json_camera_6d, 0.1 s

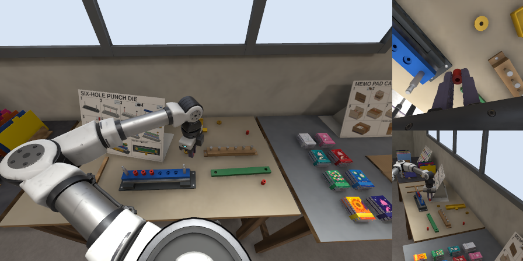R -16 92 616, 1 71 71, 39 -65 65, 14. Base. Camera 612, 0 -71 -71
{"arm": {"position": [-0.016, 0.092, 0.616], "rotation": [-0.920, -0.271, 0.284, 0.392, -0.653, 0.648], "gripper": 0.014}, "base": [0.000, 0.000, 0.000]}

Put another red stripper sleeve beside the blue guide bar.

{"arm": {"position": [-0.065, 0.107, 0.594], "rotation": [-0.972, -0.166, 0.166, 0.235, -0.688, 0.687], "gripper": 0.000}, "base": [0.000, 0.000, 0.000]}
